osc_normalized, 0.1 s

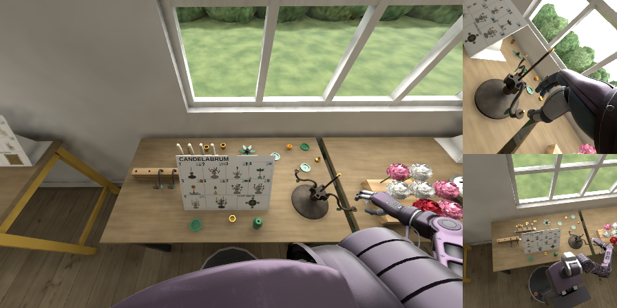R 221 -538 225, 27 2 -96, 92 28 26, 36, tips 12 15 104, 20 63 105, 5 64 106, -8 33 56, -18 33 50. Base. Camera 119 -22 839, 56 -10 -82, -19 -98 -1

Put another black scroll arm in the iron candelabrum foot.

[0.002, 0.004, 0.002, 0.000, 0.000, 0.000, 0.09, 0.000, 0.000, 0.000, 0.000, 0.000, 0.000, 0.000, 0.000, 0.000, 0.000, 0.000, 0.000, 0.000, 0.000, 0.000, -0.003, 0.084, 0.000]
